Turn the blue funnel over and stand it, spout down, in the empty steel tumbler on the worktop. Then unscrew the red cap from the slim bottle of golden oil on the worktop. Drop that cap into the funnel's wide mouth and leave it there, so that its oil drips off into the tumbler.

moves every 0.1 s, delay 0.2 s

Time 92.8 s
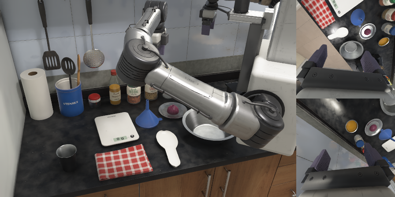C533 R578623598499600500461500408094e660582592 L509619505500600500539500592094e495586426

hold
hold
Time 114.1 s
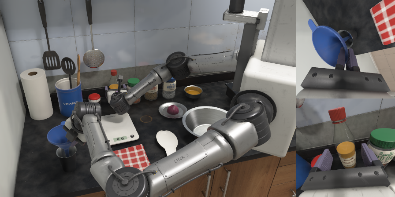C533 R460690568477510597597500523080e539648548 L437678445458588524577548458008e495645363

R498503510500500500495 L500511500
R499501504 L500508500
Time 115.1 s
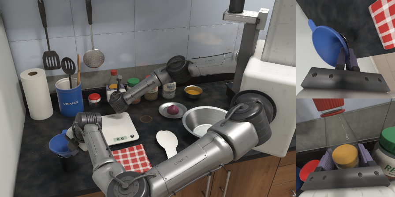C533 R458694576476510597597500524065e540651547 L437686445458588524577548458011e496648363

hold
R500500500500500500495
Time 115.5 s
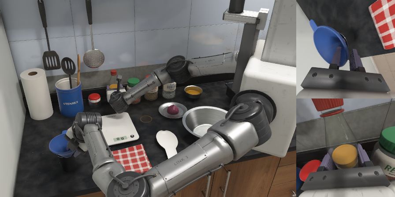C533 R458694576477510597597500524055e540651547 L437686445458588524577548458026e496648363

R500496500500500500495 L502495499
R500491500e499490504 L505490498
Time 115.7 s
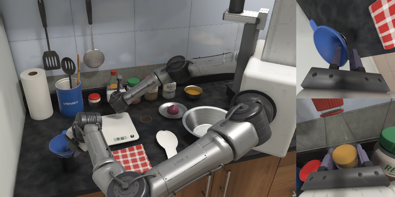C533 R458694576477510597597500524054e540651547 L437686445458588524577548458026e496648363

R499484500500500500505 L508483495
R499480501 L510478494
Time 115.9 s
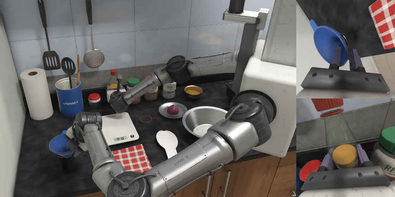C533 R458693576476510597597500524054e540651547 L437686445458588524577548458026e496648363

R499482501 L509480495
R500487501 L506487496
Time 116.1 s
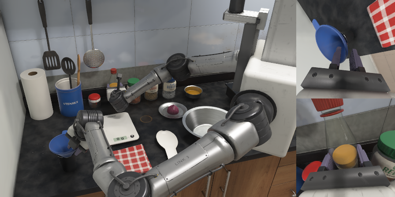C533 R458691575476510597597500524054e539648548 L439682444458588524577548458026e497646361

R500493500 L503494499
R500497500
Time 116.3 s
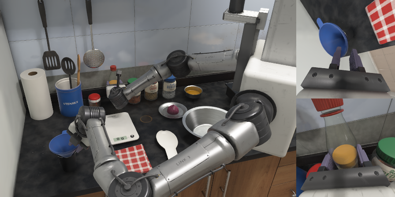C533 R458686576476510597597500524054e539644551 L441677443458587524577548458026e498644359

hold
L500500500
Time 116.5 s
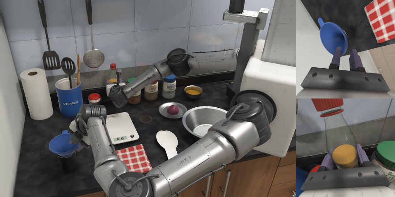C533 R458685576476510597597500524054e539644551 L442676442458587524577548458026e498644359

R500500499 L500499501499501500500
R499500493500499500500 L502496505498504499500e496495505
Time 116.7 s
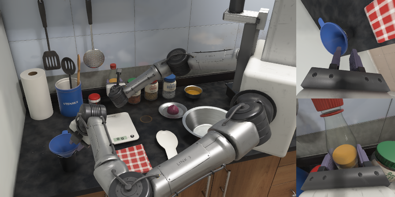C533 R458685576476510597597500524054e539644551 L442676443458588524577548458026e498644359

R499500484500497500500 L504491512497509498519e493492509
R497499469500495500500 L507483524495518495500
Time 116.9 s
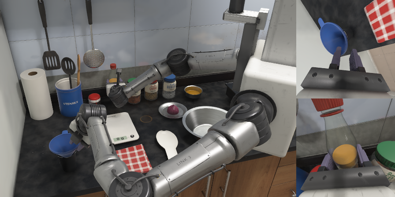C533 R458685575476510597597500524054e539644551 L442676443458588523576548456026e497643360

R497499456500494500500 L511475535492526493500
R496499447500493500500 L514469542490532492500
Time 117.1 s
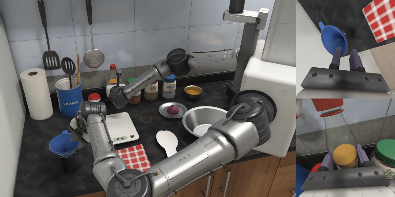C533 R458685571474510596596500526054e539643550 L443674446462589524573545449028e495641363

R496499444500493500500 L515467544489534492500
R496500442500492500500e490498476 L514469545488534492500
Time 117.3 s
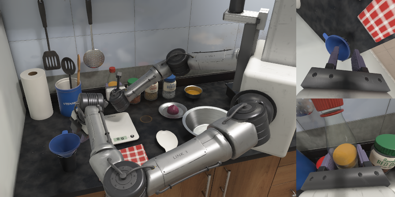C533 R458685564471510595595500530054e538643549 L445670452470592526567540437041e492640367

R496500442500492500500 L514472546487534494500
R496499445500492500500 L513474547487535496500
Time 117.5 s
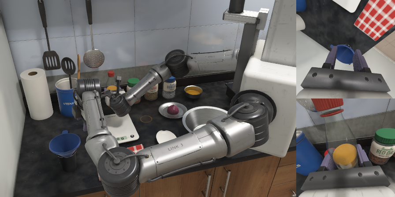C533 R458685552466510593594500535054e537643545 L447663461481595524551530420045e488637377

R497499449500493500500 L513476547487535498500
R498500461500495500500 L512479548488535499500
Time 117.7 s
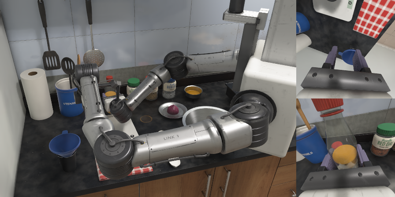C533 R457685540460510591592500540054e535643540 L450657470492598519531520407045e484633389

R498500475500497500500 L512484550490535500500
R499500490 L511492552494536501500e507474556
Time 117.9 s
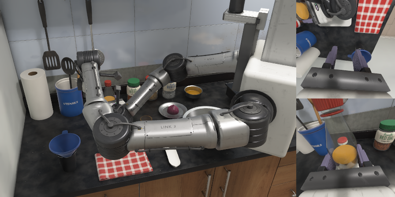C533 R457685529455510589589500545054e534643534 L452652480498599511507511401045e482628402

R500499497 L510498554497536501500e511478552
L509501552499535501500e514488551
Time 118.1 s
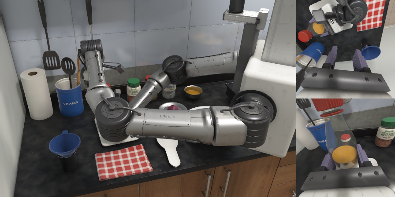C533 R457685522453510588588500547054e533644530 L455648493501600502476502403045e482621421

L509503549500532501500e516494549
L507503537500524501500
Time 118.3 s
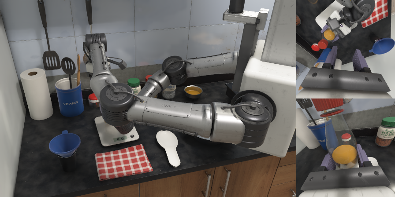C533 R457685522453510588588499547054e533644530 L456647502500600500457501410045e484619426

L504502524500516501500
L501501511501508500500
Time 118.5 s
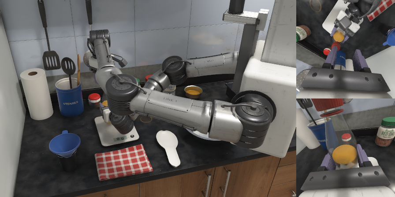C533 R457685522453510588588499547054e533644531 L458648512500600500437500422045e487617437

hold
L499500500
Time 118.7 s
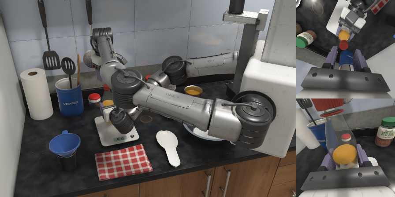C533 R457685522453510588588499547054e533644531 L459649518500600499428499431045e489617443

hold
L500501500500500500495
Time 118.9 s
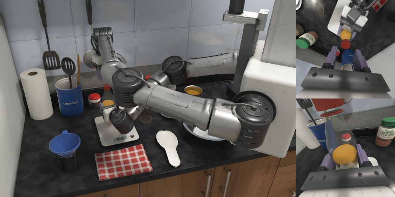C533 R457685522453510588588500547054e533644531 L459648518500600500426500432045e489617444

L500503500
L499507500
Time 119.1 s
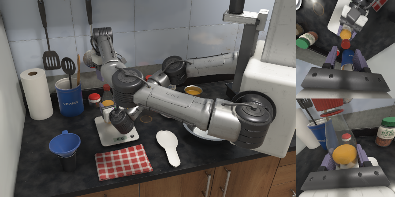C533 R457685522453510588588500547054e533644531 L459649518500600500426500432045e489617444

L499514500
L500520500
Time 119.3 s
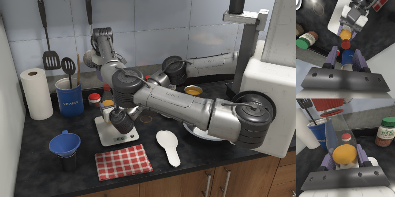C533 R457685522453510588588500547054e533644531 L459649519500600500426500433040e489617444

L500522500
L500521500
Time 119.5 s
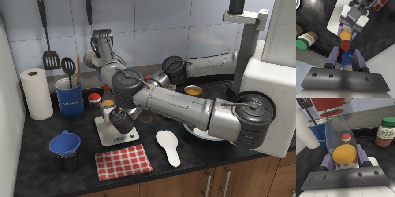C533 R457685522453510588588500547054e533644531 L459652519500600500426500432040e489619444

L500516500
L500511500
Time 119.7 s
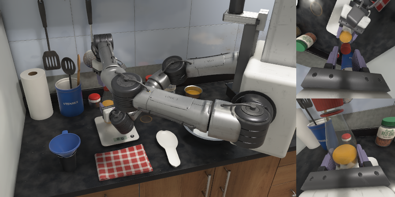C533 R457685522453510588588499547054e533644531 L459656519500600500426500432040e489621443

L499505500
hold
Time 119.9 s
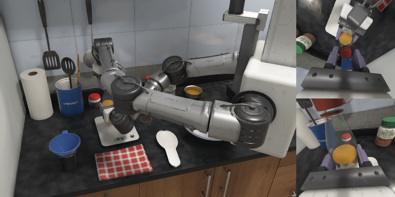C533 R457685522453510588588499547054e533644531 L459660519500600500426500432040e488624443

hold
L500500500500500500460
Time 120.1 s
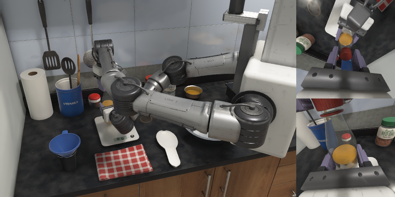C533 R457685522453510588588499547054e533644531 L459661519500600500426500432040e488624443

hold
hold
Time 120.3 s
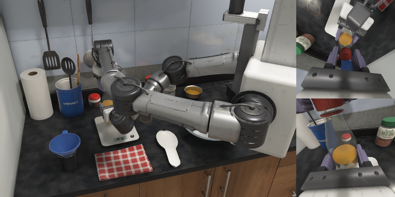C533 R457685522453510588588500547054e533644531 L459661518500600500426500432040e488624443

hold
hold
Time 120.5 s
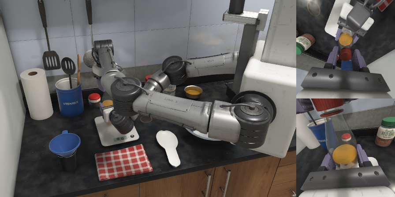C533 R457685522453510588588499547054e533644531 L459661518500600500426500432040e488624443

hold
hold
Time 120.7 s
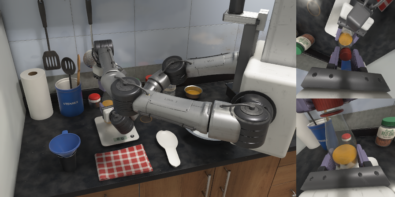C533 R457685522453510588588499547054e533644531 L459661518500600500426500432029e488624443

hold
L500500500500499500500
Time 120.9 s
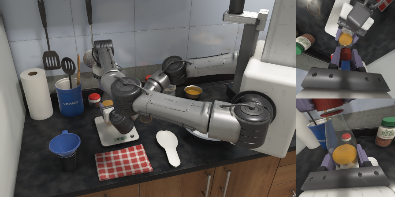C533 R457685522453510588588499547054e533644531 L459661518500600500426500432028e488624443

L500500500500492500500
L500499500500482500500
L500499500500470500500
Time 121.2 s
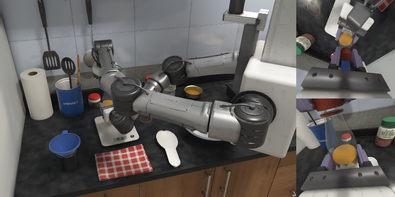C533 R457685522453510588588500547054e533644531 L459661518500600500426500432028e488624443

R500500501500502500505 L500499500500460500500
L500500500500452500500e500500500
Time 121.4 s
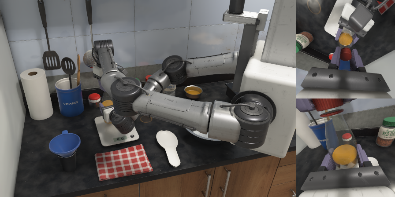C533 R457685522452510587587500549053e533644531 L459661518500600500434500425028e488625443

L500500500500448500500
L500499500500446500500
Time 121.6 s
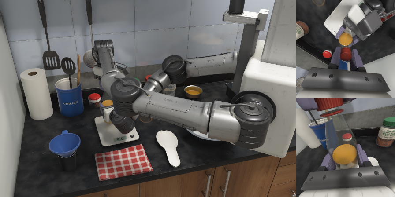C533 R457685522451510587587500549053e533644532 L459661518500600500455500411028e488625443

L500500500500446500500
L500499500500447500500e500500500
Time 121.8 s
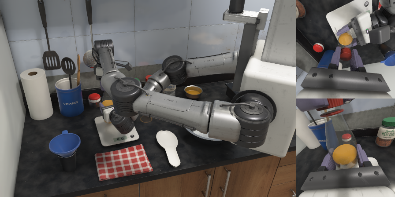C533 R457685522453510588588500547053e533644531 L459661518500600500490500400028e488625443

L499499500500447500500
R499499500 L499499500500447500500
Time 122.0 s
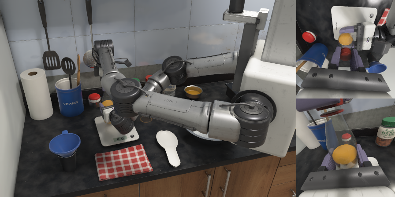C533 R457685522453510588588500547053e533644530 L459661518500600500537500407028e488626443

L500499500500447500500
L500499500500447500500e500501500
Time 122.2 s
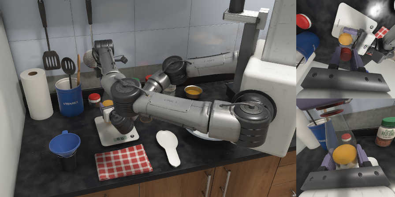C533 R457685522453510588588500547053e533644530 L459661518500600500562500421028e489626443

L500499500500446500500
L500499500500446500500
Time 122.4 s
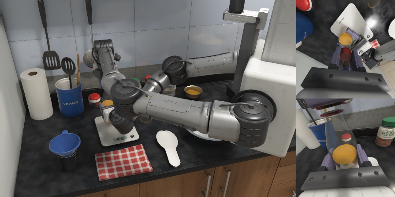C533 R457685522453510588588500547053e533644530 L459661518500600500586500450028e489626443

L500499500500447500500e500501500
L500500500500447500500
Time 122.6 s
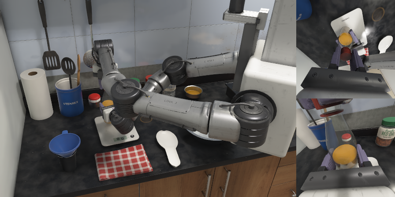C533 R457685522453510588588500547053e533644530 L459661518500600500599500486028e489627443

L500500500500447501500
L500500500500446501500
